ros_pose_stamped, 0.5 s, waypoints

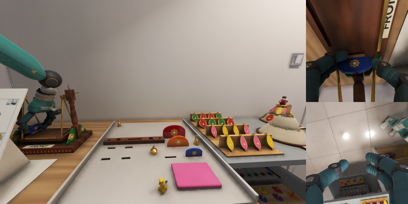R 363 -407 328, 1 1 -100, -65 76 0, 29, tips 0 -24 145, 12 23 146, -12 23 147. L 95 736 83, -32 30 -90, -76 -65 6, 46, tips 0 32 145, 12 -23 145, -12 -39 147. Base. Head 46 11. Camera 173 67 285, 68 70 -20, 72 -70 0
right_pose: {position: {x: 0.3627, y: -0.4070, z: 0.3276}, orientation: {x: -0.345, y: 0.938, z: 0.004, w: 0.008}}
right_gripper: {position: 0.0294}
right_thumb: {thumb_x: 0.0000, thumb_y: -0.0237, thumb_z: 0.1453}
right_index: {index_x: 0.0115, index_y: 0.0227, index_z: 0.1463}
right_middle: {middle_x: -0.0115, middle_y: 0.0229, middle_z: 0.1467}
left_pose: {position: {x: 0.0950, y: 0.7356, z: 0.0832}, orientation: {x: -0.881, y: 0.415, z: 0.217, w: 0.071}}
left_gripper: {position: 0.0458}
left_thumb: {thumb_x: 0.0000, thumb_y: 0.0322, thumb_z: 0.1453}
left_index: {index_x: 0.0115, index_y: -0.0227, index_z: 0.1447}
left_middle: {middle_x: -0.0115, middle_y: -0.0387, middle_z: 0.1469}
base: {forward: 0.0000, left: 0.0000, turn_left: 0.000}
head: {pan: 0.798, tilt: 0.200}

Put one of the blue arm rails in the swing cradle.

right_pose: {position: {x: 0.3625, y: -0.4069, z: 0.3274}, orientation: {x: -0.345, y: 0.938, z: 0.004, w: 0.008}}
right_gripper: {position: 0.0298}
right_thumb: {thumb_x: 0.0000, thumb_y: -0.0239, thumb_z: 0.1456}
right_index: {index_x: 0.0115, index_y: 0.0230, index_z: 0.1464}
right_middle: {middle_x: -0.0115, middle_y: 0.0233, middle_z: 0.1468}
left_pose: {position: {x: 0.0953, y: 0.7357, z: 0.0767}, orientation: {x: -0.880, y: 0.415, z: 0.219, w: 0.067}}
left_gripper: {position: 0.0306}
left_thumb: {thumb_x: 0.0000, thumb_y: 0.0230, thumb_z: 0.1432}
left_index: {index_x: 0.0115, index_y: -0.0224, index_z: 0.1444}
left_middle: {middle_x: -0.0115, middle_y: -0.0227, middle_z: 0.1449}
base: {forward: 0.0001, left: 0.0000, turn_left: 0.000}
head: {pan: 0.796, tilt: 0.200}
